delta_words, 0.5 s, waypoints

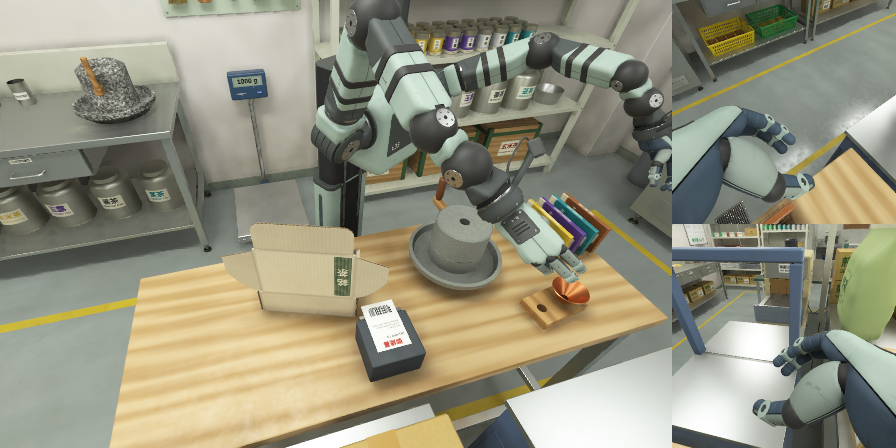R 342 379 333, 75 65 8, 10 0 -99, 38, tips 13 14 104, 20 65 106, 6 65 106, -9 34 55. L 788 483 659, -18 74 -65, -95 -31 -9, 34, tips 12 -16 105, 20 -62 106, 5 -63 105, -8 -34 55. Base. Camera 747, 0 68 73, 100 0 0

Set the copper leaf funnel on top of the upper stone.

R left 2 tipaway 0 open 1t500500500i501499500m500500500r500500499 L left 2 tipaway 0 open 1t500500499i500500500m500500500r500500500 B516517496
